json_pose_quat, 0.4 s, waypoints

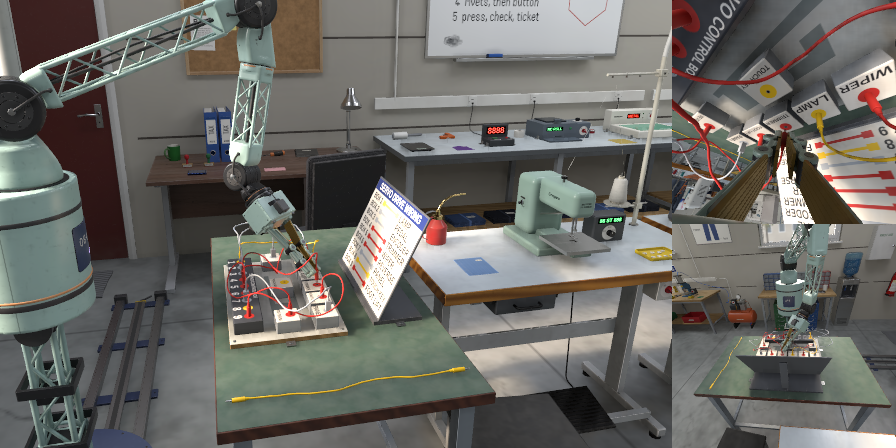R 732 -4 899, 50 -50 -71, 71 70 0, 10. Base. Camera 489 -1459 1556, 20 92 -34, 98 -21 0
{"arm": {"position": [0.732, -0.004, 0.899], "rotation": [0.355, 0.356, 0.852, -0.146], "gripper": 0.010}, "base": [0.000, 0.000, 0.000]}

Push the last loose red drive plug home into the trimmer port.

{"arm": {"position": [0.732, -0.004, 0.891], "rotation": [0.351, 0.353, 0.853, -0.154], "gripper": 0.000}}
